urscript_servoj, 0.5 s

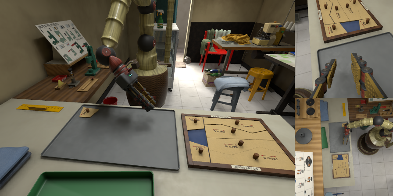R joints 32 -1 55 83 56 58 54, 580 -111 101, 39 59 -71, 83 -56 0, 36. Torso joints 114. Camera 1080 -238 470, -81 19 -55, 23 97 -1
servoj([0.5584, -0.0223, 0.9520, 1.4478, 0.9837, 1.0148, 0.9476])
rq_move(186)
set_torso([0.114])

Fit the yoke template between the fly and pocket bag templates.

servoj([0.7888, -0.0169, 0.9371, 1.4617, 0.9538, 1.0309, 0.9299])
